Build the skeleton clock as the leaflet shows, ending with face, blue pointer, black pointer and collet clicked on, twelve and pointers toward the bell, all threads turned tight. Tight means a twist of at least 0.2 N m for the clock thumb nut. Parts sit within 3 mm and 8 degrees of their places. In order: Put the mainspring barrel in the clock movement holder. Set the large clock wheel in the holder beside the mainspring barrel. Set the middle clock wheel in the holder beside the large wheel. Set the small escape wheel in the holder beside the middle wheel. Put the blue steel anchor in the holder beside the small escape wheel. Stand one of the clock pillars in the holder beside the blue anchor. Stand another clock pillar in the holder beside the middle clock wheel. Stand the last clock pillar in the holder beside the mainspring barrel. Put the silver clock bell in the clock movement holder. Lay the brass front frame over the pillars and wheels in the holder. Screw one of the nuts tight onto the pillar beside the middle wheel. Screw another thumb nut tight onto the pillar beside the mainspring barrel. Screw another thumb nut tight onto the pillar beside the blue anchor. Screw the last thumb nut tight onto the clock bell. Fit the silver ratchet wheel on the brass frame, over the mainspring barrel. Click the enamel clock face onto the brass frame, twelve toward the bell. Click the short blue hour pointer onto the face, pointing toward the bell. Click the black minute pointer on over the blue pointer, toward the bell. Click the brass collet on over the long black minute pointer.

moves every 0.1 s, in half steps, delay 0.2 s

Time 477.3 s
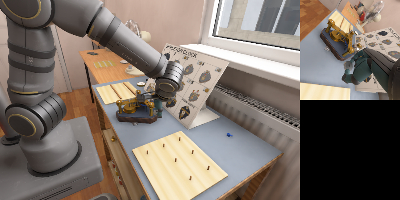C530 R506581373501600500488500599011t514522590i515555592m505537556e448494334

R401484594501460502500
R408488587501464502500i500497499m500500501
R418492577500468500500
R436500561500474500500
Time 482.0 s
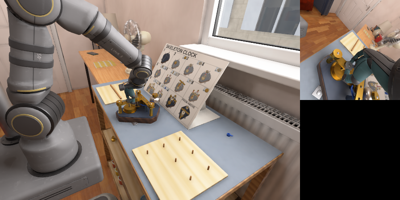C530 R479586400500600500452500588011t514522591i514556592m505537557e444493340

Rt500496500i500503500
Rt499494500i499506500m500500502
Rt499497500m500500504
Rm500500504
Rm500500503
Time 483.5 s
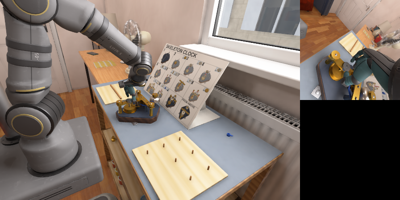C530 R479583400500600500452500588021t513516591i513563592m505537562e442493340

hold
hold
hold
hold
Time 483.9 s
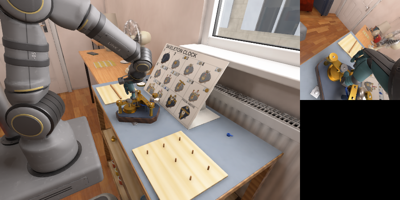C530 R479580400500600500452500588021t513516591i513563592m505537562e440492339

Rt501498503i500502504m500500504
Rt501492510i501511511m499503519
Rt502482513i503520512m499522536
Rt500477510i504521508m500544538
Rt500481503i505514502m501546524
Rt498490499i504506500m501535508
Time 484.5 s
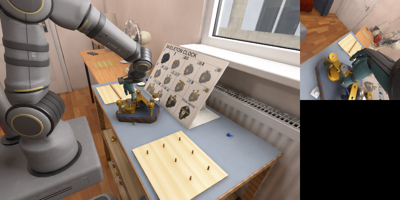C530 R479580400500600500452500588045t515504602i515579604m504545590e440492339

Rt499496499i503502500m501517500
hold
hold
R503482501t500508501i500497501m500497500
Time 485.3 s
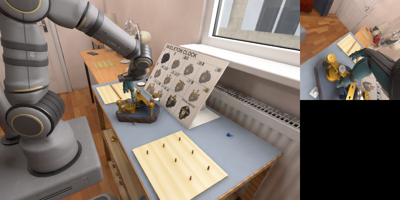C530 R479577400500600500453500588077t513495604i520584606m505585605e439492339

R513446612500530500500t500505501i500499500m500498500
R514460630503534501500t500501500i500499500m500498500
R515472639503536501500t500503500i500498500
R515482641503538501500t500505500i500497500m500497500
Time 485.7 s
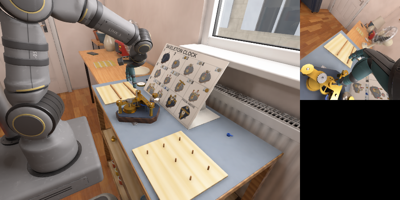C530 R481567414500600499464501593070t513499605i520581605m505583605e439492340

R516490643503540501500t500501500i500499500m500499500
R517496645504540500500t500498500i500501500m500499500
R517502645503540498500
R515508646503538498500
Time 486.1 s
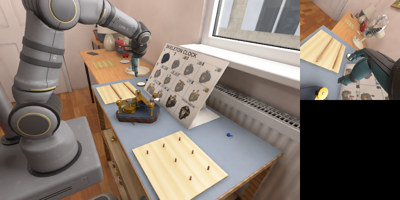C530 R483564437499600499484501599065t513502605i520579605m505580605e449496347

R514516644503538498500
R515526641503538498500
R515534639503538498500
R514546625503534498500
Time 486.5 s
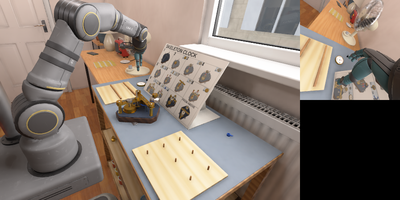C530 R486565461499600500506500600068t513499605i520580605m505580605e455504362

R511558606503528498500
R508568573502520496500
R505574542
R503574517501506497500
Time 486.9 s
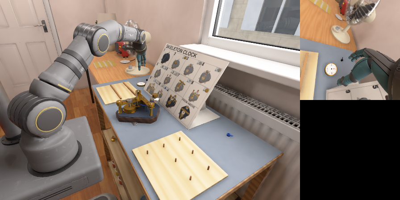C530 R488573481499600501524499597068t513499605i520580605m505580605e455519380

R503574505
R503570501
R502566499
R502550499
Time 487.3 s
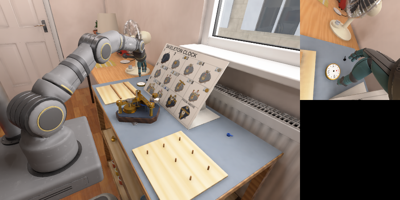C530 R488585485501600501528499596068t513499605i520580605m505580605e455526386

R501540497
R501526497
R501518497
hold
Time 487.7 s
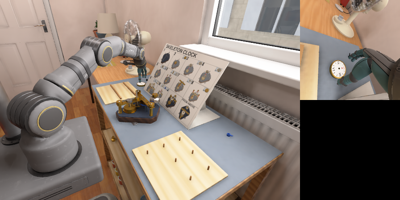C530 R488594485501600501528499596068t513499605i520580605m505580605e455529387

hold
R500502500
hold
hold
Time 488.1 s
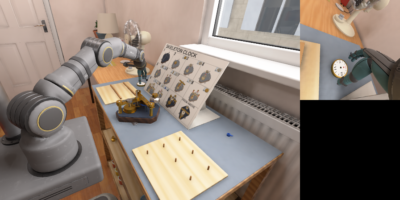C530 R488595485501600501528498596068t513499605i520580605m505580605e456530387

hold
R496506500
R489516502
R489524502
R494526501
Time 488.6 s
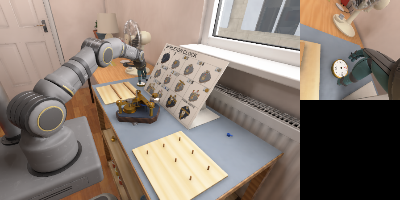C530 R488596485501600501528498596068t513499605i520580605m505580605e456530388

R498522501
R500516500
R500512500
R501508497
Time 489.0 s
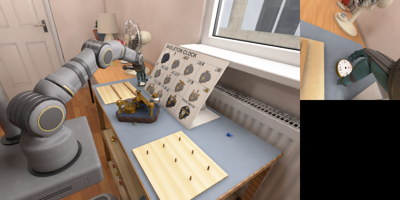C530 R487600486501600501528499596068t513499605i520580605m505580605e455532388

hold
R501502497
hold
hold
hold
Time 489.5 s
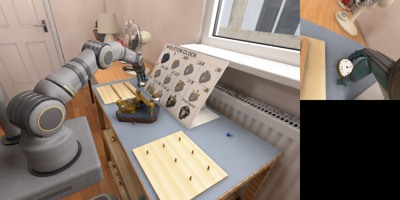C530 R487602486501600501528499596068t513499605i520580605m505580605e455532389

R499500498t500499499
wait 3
R502498499
hold
hold
Rt500507501i500495500m500495500
hold
Ri500495500m500495500
Rt500505500i500495500m500495500
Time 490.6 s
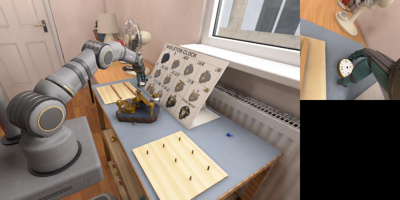C530 R487602486501600501528498596064t513501604i520577605m505578605e455532389

Rt500504500i500495500m500495500
Rt500504500i500495500m500495500
Rt500499500i501500500m500495500
Rt500504500i500499500m500499500
hold
Rt500506500i500498500
Rm500499500
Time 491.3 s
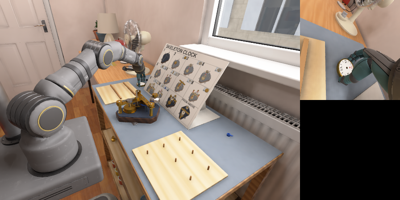C530 R487602486501600501528499596054t512505604i520572605m505571605e455532389

Rm500498500
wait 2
R501486497
R501470494
R500448481
R500434462
R500426432
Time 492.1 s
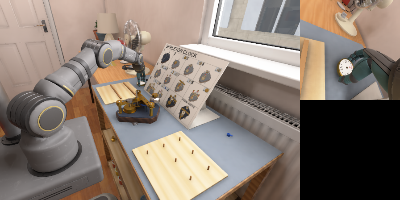C530 R487599485501600501528499596054t512505604i520572605m505571605e455531388

R500424406
R502428386
R500434375
R501440368
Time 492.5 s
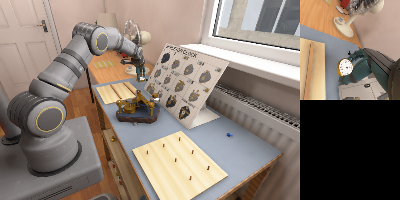C530 R487588474501600502528498596054t512505604i520572605m505572605e454518380

R500446366
R500452363
R500456363
R499460362
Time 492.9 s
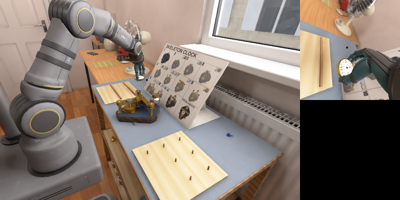C530 R487578453501600502528497596054t512505604i520572605m505572605e451503363

R499464362
R501468361
R500470363
R501476372
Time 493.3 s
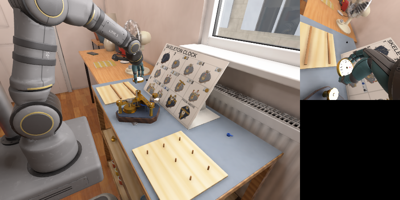C530 R486571431501600502528498596054t512505604i520572605m505572605e443494346

R501482387
R501490410
R502498431
R501506457
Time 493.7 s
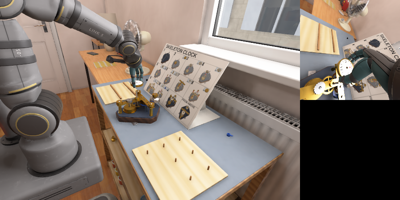C530 R486568411501600502528498596054t512505604i520572605m505572605e428491337

R501512476
R503514489
R502512496
hold
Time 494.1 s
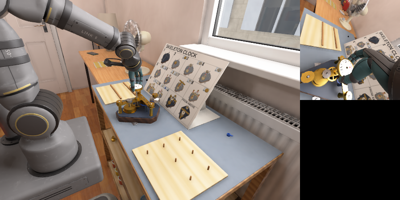C530 R486569403501600502528498596054t512505604i520572605m505572605e423491335

hold
R500502500
hold
hold
hold
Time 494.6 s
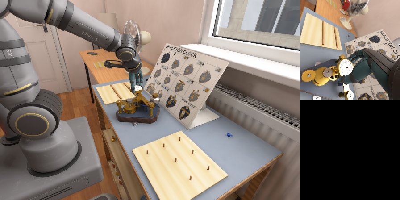C530 R486570403501600501528498596054t512505604i520572605m505572605e423491335

R503502501
R504504502
R504506502
R504506502t501505500
R503506501
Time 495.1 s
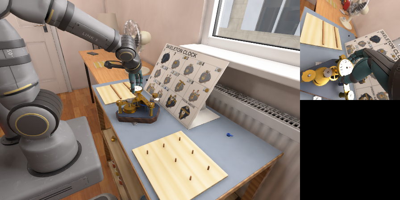C530 R486571403501600501528498596054t512505604i520572605m505572605e424491335

R502506499
R502506499
R502506499
hold
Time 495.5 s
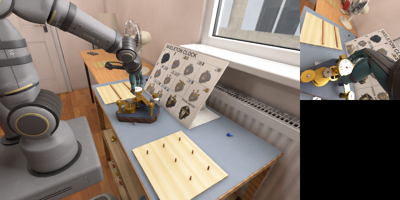C530 R487572404501600501528498596053t513506604i520572605m505572605e425491336

R500504500
hold
hold
hold
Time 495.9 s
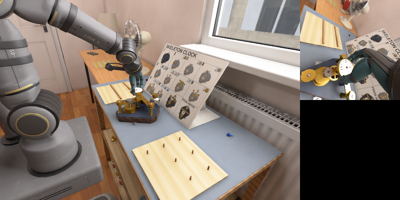C530 R487573404501600501528498596053t513506604i520572605m505572605e425491336

R502502499
R502504499
R502510499
R502514499
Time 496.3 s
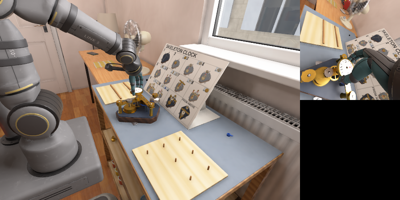C530 R486573404501600501528498596053t513506604i520572605m505572605e425491336

R502522499
R502528499
R502528499
R502522499
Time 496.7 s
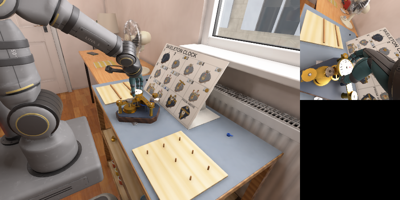C530 R486575404501600501528498596053t513506604i520572605m505572605e426491336

R500514500
hold
hold
hold
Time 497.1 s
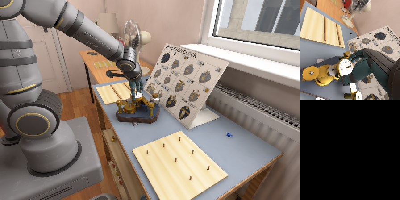C530 R486579404501600501528498596053t513506604i520572605m505572605e429491337

Rt500503500
Rt500501500i500499500m500499500
Rt500499500i500501500m500501500
Rt500499500i500502500m500502500
R502500499t500498500i500503500m500503500
Rt500497500i500503500m500503500
Rt500496500i500505500m500505500
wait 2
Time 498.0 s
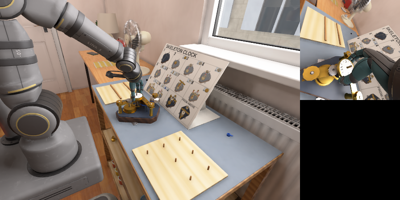C530 R486580404501600501528498596060t513503604i520575605m505575605e429491337

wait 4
R502498499
R502496499
R502492499
R502488499
R502486499
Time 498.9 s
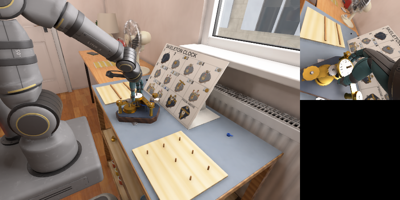C530 R486579404501600501528498596065t513500604i520578605m505578605e429491337

R502486499
hold
hold
hold
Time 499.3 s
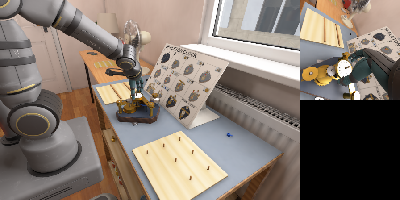C530 R487577404501600501528498596065t513500604i520578605m505578605e428491337

hold
Rt500506500i500495500m500495500
Rt500512500i500489500m500489500
Rt500512500i500488500m500488500
Rt500512500i500488500m500488500
Rt500511500i500488500m500488500
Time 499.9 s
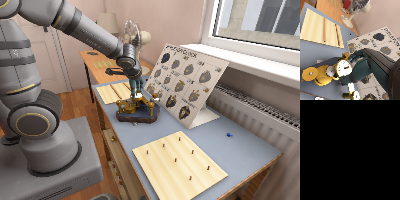C530 R486577404501600501528498596051t513507605i520571605m505571606e427491336

Rt500510500i500495500m500494500
Rt500502500i500494500m500494500
Rt500503500
Rm500498499
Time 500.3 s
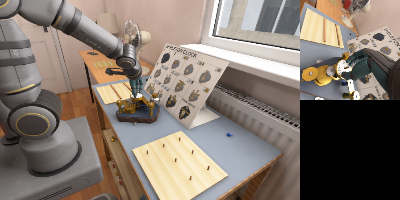C530 R486577404501600501528498596027t513520605i520560605m505559606e427491336

Rt500504499i499498499m500498499
Rt500501500i500499500m500499500
Rt500501500
Ri500501500m500501500
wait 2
R500502500498500501500
R500506500497500502500
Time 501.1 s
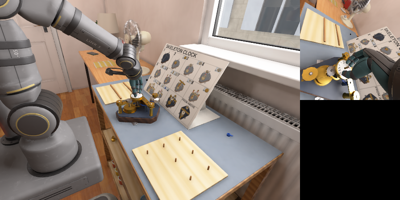C530 R486577404501600501528498596022t513522604i520557605m505557605e427491336

R502510499
R502512499
R502518499
R503522501
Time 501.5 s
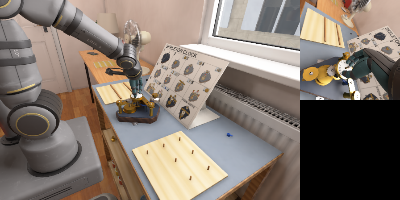C530 R486577403500600500528500596022t513522604i520557605m505557605e428491337

R503526501
R502526499t500501500i500501501
R500528500t500504499i500500501m500499500
hold
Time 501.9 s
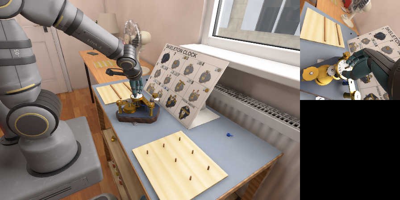C530 R486578403500600500528500596022t513522604i520557605m505557605e429491337

hold
R500524500
R500516500
R500508500
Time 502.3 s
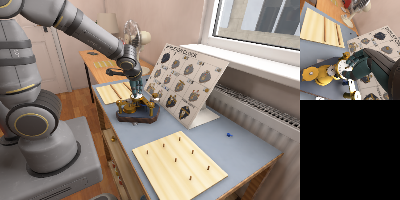C530 R486578403500600501528499596022t513522604i520557605m505556605e429491337

R500500500
R500496500
Rt500503500
R502496499t500497501m500501501
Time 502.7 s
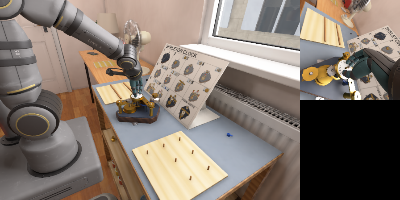C530 R486578404500600500528500596019t513524604i520556605m505556604e428491337

hold
hold
hold
R502498499502500499500t500497500i500502500m500502500
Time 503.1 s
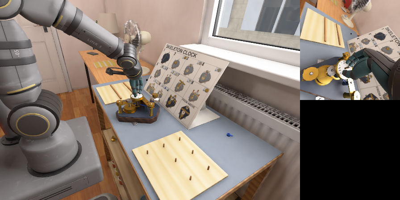C530 R486577403500600500528500596021t513523604i520557606m505557605e428491337

R502498499504500500500t500492500i500508500m500508500
Rt500487500i500513500m500513500
Rt500483500i500517500m500517500
Rt500484500i500515500m500515500
hold
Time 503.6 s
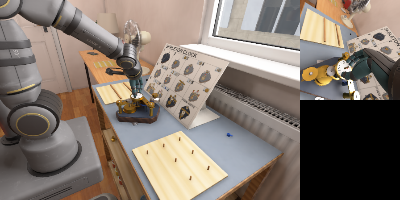C530 R487577403500600502528498596035t513516604i520564606m505564606e428491336

Rt500495500
hold
hold
hold
